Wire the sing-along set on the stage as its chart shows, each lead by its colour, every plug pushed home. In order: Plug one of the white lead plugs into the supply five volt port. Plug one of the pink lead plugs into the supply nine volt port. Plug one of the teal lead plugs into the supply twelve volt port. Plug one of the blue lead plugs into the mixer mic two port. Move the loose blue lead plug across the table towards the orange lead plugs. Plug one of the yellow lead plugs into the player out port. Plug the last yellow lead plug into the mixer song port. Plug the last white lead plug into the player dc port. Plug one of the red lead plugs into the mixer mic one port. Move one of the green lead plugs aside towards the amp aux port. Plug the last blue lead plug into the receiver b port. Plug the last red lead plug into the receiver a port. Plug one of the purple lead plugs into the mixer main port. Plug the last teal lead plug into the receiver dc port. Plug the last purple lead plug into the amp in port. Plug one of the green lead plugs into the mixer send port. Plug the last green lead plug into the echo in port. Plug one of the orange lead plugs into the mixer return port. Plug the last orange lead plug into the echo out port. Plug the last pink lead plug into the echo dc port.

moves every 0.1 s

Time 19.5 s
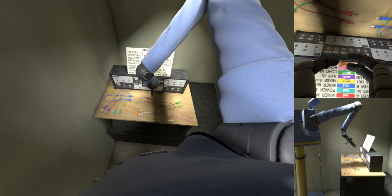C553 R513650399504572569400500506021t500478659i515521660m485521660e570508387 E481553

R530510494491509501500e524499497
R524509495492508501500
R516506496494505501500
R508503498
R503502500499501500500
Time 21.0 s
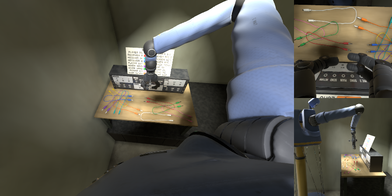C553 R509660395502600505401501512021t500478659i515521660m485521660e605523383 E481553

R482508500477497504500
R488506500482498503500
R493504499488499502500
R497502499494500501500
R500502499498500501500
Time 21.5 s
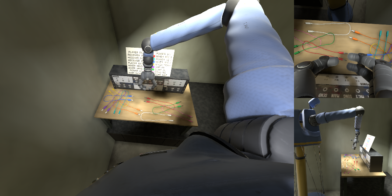C553 R503662394498598481401500510021t500478659i515521660m485521660e601528385 E481553

hold
hold
hold
hold
R508503493500504500500
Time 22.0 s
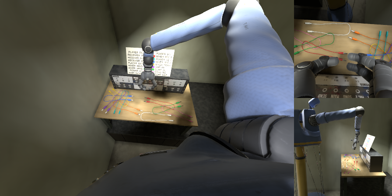C553 R503663394498598481401500510021t500478659i515521660m485521660e602529385 E481553

R517506486501509500500
R530511476503516499500e529507491
R540515468505521499500e538511486
R545517463506525498500e541514484
R546518461505526498500e541515482
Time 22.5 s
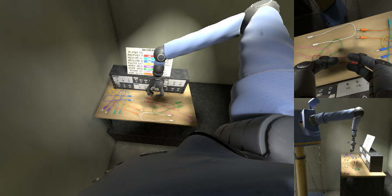C553 R521670380495599490410500544021t500478659i515521660m485521660e621535378 E481553

R545518462505526497500e534515483
R547520461504526496500e534515482
R546518462504526496500e528514483
R546519461504526496500e524515484
R546519461503526495500e520515486
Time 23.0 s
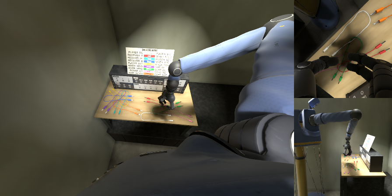C553 R544679360499600499441500581021t500478659i515521660m485521660e642543366 E481553

R545519461502526495500e518513487
R543522464502527495500e513515491
R538524469502527495500e507514495
R525528480501524496500e499520501
R513529490500521498500e499526502
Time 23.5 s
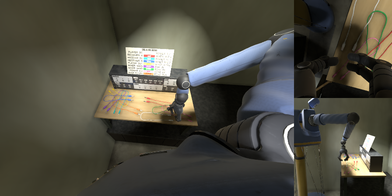C553 R562691345507600501484500599021t500478659i515521660m485521660e652551358 E481553

R504522497499514499500e497522504
R502514499500508500500
R501506499500503500500
hold
hold
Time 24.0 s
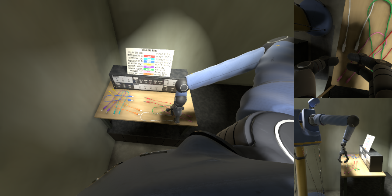C553 R562696344508600500495501600021t500478659i515521660m485521660e652559357 E481553

hold
R498510500501499500500e490513507
R493520501502497500500e485522511
R489533500502495499500e476528519
R487540501503494499500
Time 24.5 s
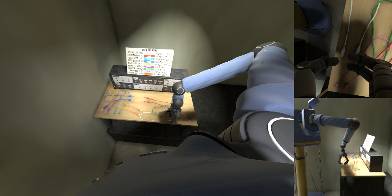C553 R559706345509600502490499600021t500478659i515521660m485521660e648565360 E481553

R490539500e477531514
R496530499501498500500e490529503
R501519499
R503510499
R502505499
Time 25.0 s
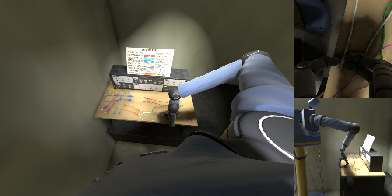C553 R557716345509599504487497599021t500478659i515521660m485521660e643576362 E481553

hold
hold
Rt500505500i500496501m500496501
hold
Rt500505500i500496500
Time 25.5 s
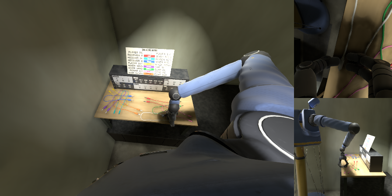C553 R557716345509599505488496599014t500481658i515518660m485518660e644576362 E481553

Rt500503500i500495500m500496500
Rt500503501m500496501
Ri500496501m500496501
Rt500503500i500496501m500496500
Rt500499500i500501501m500499500
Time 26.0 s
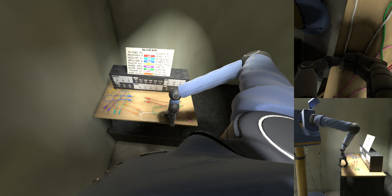C553 R557716345509600504488497599005t500485658i515513659m485512660e644576362 E481553

R502504499500500500500t500507496i500495498m500494497
R502504499t500514491i500489494m500488493
Rt500519487i500485492m500484490
Rt500519488m500484491
Ri500486493
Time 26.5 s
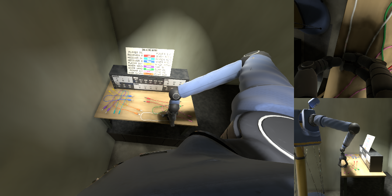C553 R557716345509600504488497599002t500487657i515511658m485511659e644577362 E481553

hold
Ri500485493m500483491
hold
hold
R502495500
